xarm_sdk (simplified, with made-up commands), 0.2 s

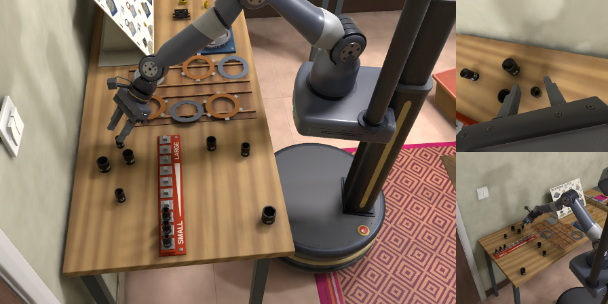R 691 313 65, 48 47 -74, 70 -71 1, 45. Base. Camera 280 1109 1045, 7 -61 -79, -99 -12 1
arm.set_servo_cartesian([691.3, 313.3, 64.9, 179.4, -41.8, 45.1])
arm.set_gripper_position(347)
base.move(0.0, 0.0, 0.0)

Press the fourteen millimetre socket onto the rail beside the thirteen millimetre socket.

arm.set_servo_cartesian([692.2, 311.7, 47.9, 179.4, -41.9, 45.3])
base.move(-0.2, 0.0, 0.0)
